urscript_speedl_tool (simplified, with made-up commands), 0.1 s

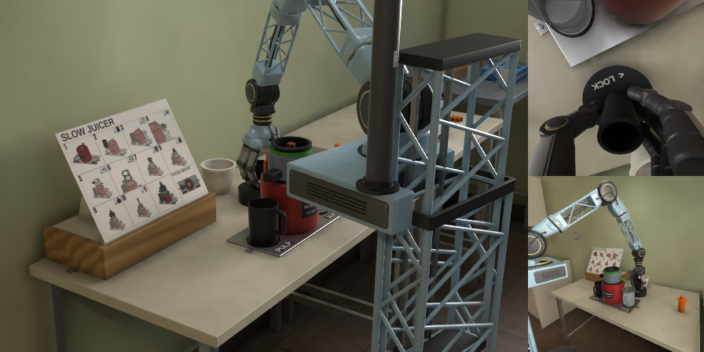R -3 881 2358, 0 100 0, -88 0 -48, 48, tips 0 -32 177, 30 27 178, 0 39 179, -30 27 178. Base. Camera 957, 0 35 94, 100 0 0

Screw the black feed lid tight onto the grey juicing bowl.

speedl(in_tool([0.000, 0.000, 0.000, 0.00, 0.00, 0.00]), a=5)
rq_move(205)
set_thumb([0.000, 0.112, -0.049])
set_index([0.000, -0.074, -0.020])
set_middle([0.000, -0.081, -0.019])
set_ring([0.000, -0.064, -0.020])
set_base([0.000, 0.000, 0.00])
